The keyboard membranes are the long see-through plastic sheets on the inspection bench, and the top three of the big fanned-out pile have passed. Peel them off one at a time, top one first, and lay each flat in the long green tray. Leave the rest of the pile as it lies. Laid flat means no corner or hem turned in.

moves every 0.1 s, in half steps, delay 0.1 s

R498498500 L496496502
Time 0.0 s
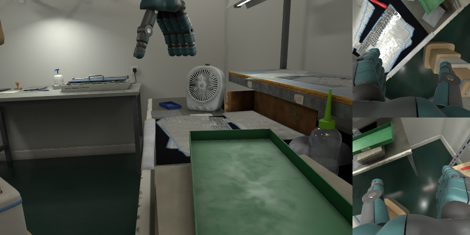C514 R405523268573568504483524404156t500404681i543593684m514593684r486593684l457593684e291491316 L491499463499600501435500424156t500597680i543407683m514407683r486407683l457407683e445426530

R498504500 L496500504
R496516500e508520499 L496514504e502534496
R496532502e504536498 L496530502e502548496
R496538502e504544496 L494536501e502554496
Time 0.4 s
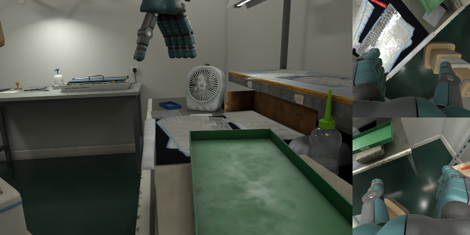C514 R405526268573568504483524404156t500404681i543593684m514593684r486593684l457593684e292493317 L491502463499600501435500424156t500597680i543407683m514407683r486407683l457407683e445428530

R498528500e506536497 L496528502e502544496
R498514498e506520497 L496514504e502530496
L496500504
hold
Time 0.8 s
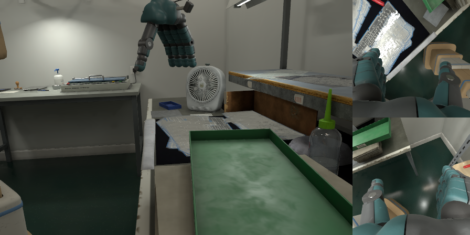C514 R405532268573568504483524404156t500404681i543593684m514593684r486593684l457593684e291500316 L491508463499600501435500424156t500597680i543407683m514407683r486407683l457407683e445434530

R496498502
hold
Lt500499500i500501500m500501500r500501500l500501500
L509504509498494496500t500497501
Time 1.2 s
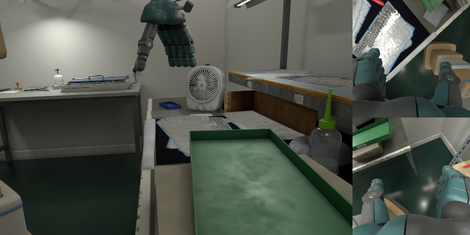C514 R405532268573568504483524404156t500404681i543593684m514593684r486593684l457593684e291500316 L491508463499600501435500424156t500597680i543407683m514407683r486407683l457407683e445434530

L528516517499488490500t500491503i500504501m500504501r500504501l500504501
L549530528500480486500t500497500i500503500m500503500r500503500l500503500
L565542533498474484500t500496499i500506500m500506500r500506500l500506500
L572550538496470483500t500493498i500510499m500510499r500510499l500510499
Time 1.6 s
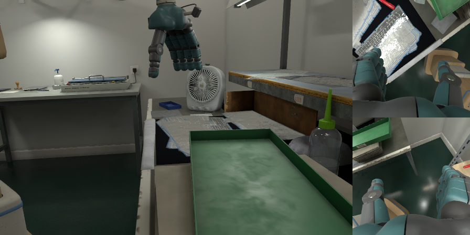C514 R405532268573568504483524404156t500404681i543593684m514593684r486593684l457593684e291500316 L500514467506600500444504417155t500591682i543410684m514410684r486410684l457410684e444438531

L574552538498468484500t500497501i500501500m500501500r500501500l500501500
L574554538497466488500t500502499i500499500m500499500r500499500l500499500
L572556538497464494500t500498499i500503500m500503500r500503500l500503500
L568556540498464498500t500491499i500511500m500511500r500511500l500511500
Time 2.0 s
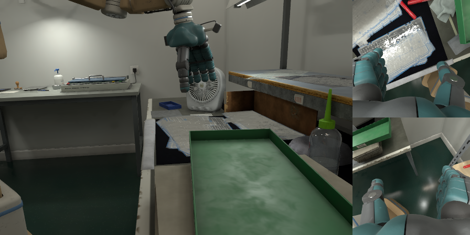C514 R405532268573568504483524404156t500404681i543593684m514593684r486593684l457593684e291500316 L517526476515599500466505406149t500588681i543414684m514414684r486414684l457414684e443454529

L562556539498466502500t500490500i500511500m500511500r500511500l500511500
L556554536497468506500t500490499i500511499m500511499r500511499l500511499
L549550534497468510500t500490499i500504499m500504499r500504499l500504499
L536540524497474510500t500497500i500504500m500504500r500504500l500504500
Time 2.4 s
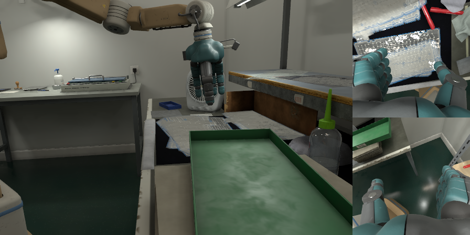C514 R405532268573568504483524404156t500404681i543593684m514593684r486593684l457593684e291500316 L529537483511599501488503401127t500579681i543426684m514426684r486426684l457426684e447468518

L522526517497484506500t500496500i500503500m500503500r500503500l500503500
L511510509500490502500t500496501
L502500504t500500499i500501500m500501500r500501500l500501500
Lt500499500i500501500m500501500r500501500l500501500
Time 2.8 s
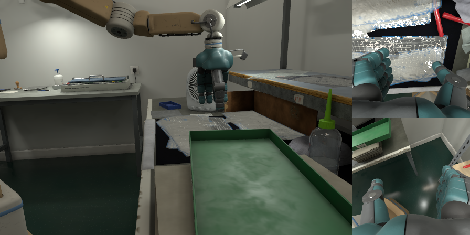C514 R405532268573568504483524404156t500404681i543593684m514593684r486593684l457593684e291500316 L535545488505600500503500400117t500573681i543431683m514431683r486431683l457431683e452472509

Lt500492501i500504501m500504501r500504501l500504501
Lt500500499i500501500m500501500r500501500l500501500
Lt500500499i500499500m500499500r500499500l500499500
Li500499500m500499500r500499500l500499500
L494492499t500501500i500499500m500499500r500499500l500499500
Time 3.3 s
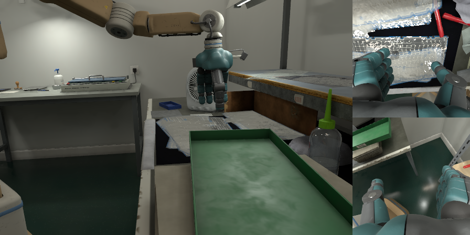C514 R405532268573568504483524404156t500404681i543593684m514593684r486593684l457593684e291500316 L535545488505600500503500400113t500571680i543432684m514432684r486432684l457432684e452472509

L494490501
hold
hold
hold
